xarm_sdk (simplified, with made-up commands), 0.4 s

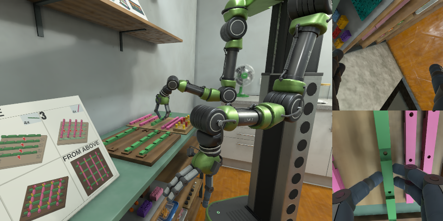R 477 -344 59, 0 0 -100, -77 64 0, 12, tips 0 -14 145, 12 14 146, -12 14 146. L 570 322 -13, 50 11 -86, -84 -18 -51, 126, tips 0 75 145, 12 -74 147, -12 -74 147. Base. Camera 749 722 336, -26 -94 -21, -96 27 0
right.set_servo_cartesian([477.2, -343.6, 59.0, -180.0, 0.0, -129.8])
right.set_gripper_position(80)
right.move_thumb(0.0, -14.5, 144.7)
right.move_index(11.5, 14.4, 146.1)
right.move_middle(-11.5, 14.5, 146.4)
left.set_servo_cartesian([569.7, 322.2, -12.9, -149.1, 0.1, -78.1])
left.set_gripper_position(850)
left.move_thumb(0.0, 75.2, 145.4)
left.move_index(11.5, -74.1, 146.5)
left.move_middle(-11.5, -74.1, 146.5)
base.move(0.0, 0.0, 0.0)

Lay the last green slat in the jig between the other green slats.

right.set_servo_cartesian([559.6, -253.9, 60.4, -181.0, 0.0, -129.8])
right.set_gripper_position(0)
right.move_thumb(0.0, -8.7, 142.9)
right.move_index(11.5, 9.3, 144.2)
right.move_middle(-11.5, 8.4, 144.3)
left.set_servo_cartesian([569.9, 322.4, -13.0, -149.1, 0.1, -78.1])
